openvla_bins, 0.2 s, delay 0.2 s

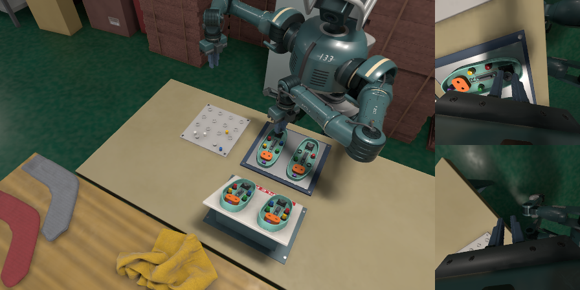R -16 -354 1298, 2 63 77, 80 -48 37, 15. L 240 -62 1138, 2 63 77, 86 -41 31, 18. Base. Camera 897, -1 -63 -77

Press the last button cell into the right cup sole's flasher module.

128 128 128 128 128 128 35 128 128 128 128 128 128 23 128 128 128
